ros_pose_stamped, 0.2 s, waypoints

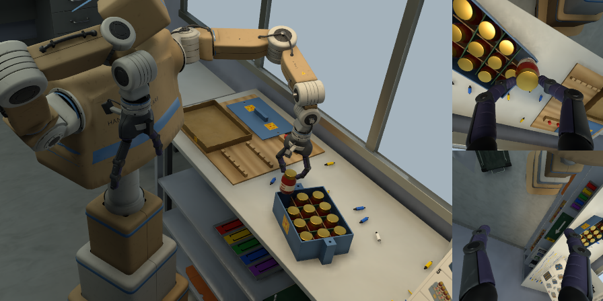R 267 -222 510, 0 0 -100, 0 100 0, 126, tips 0 -74 146, 0 74 147. L 405 359 187, -6 0 -100, -100 -5 6, 34, tips 0 25 146, 0 -25 146. Base. Camera 867 -888 1222, -40 70 -59, 84 54 7
right_pose: {position: {x: 0.2668, y: -0.2217, z: 0.5104}, orientation: {x: -0.001, y: -1.000, z: 0.000, w: 0.001}}
right_gripper: {position: 0.1261}
right_thumb: {thumb_x: 0.0000, thumb_y: -0.0744, thumb_z: 0.1461}
right_index: {index_x: 0.0000, index_y: 0.0736, index_z: 0.1467}
left_pose: {position: {x: 0.4052, y: 0.3586, z: 0.1872}, orientation: {x: 0.723, y: -0.691, z: -0.021, w: 0.023}}
left_gripper: {position: 0.0339}
left_thumb: {thumb_x: 0.0000, thumb_y: 0.0252, thumb_z: 0.1458}
left_index: {index_x: 0.0000, index_y: -0.0253, index_z: 0.1462}
base: {forward: 0.0000, left: 0.0000, turn_left: 0.000}

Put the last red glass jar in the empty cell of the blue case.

right_pose: {position: {x: 0.2667, y: -0.2219, z: 0.5103}, orientation: {x: -0.001, y: -1.000, z: 0.000, w: 0.001}}
left_pose: {position: {x: 0.4177, y: 0.3527, z: 0.1876}, orientation: {x: 0.725, y: -0.688, z: -0.019, w: 0.019}}
left_gripper: {position: 0.0189}
left_thumb: {thumb_x: 0.0000, thumb_y: 0.0086, thumb_z: 0.1406}
left_index: {index_x: 0.0000, index_y: -0.0018, index_z: 0.1378}
base: {forward: -0.0001, left: 0.0001, turn_left: 0.000}
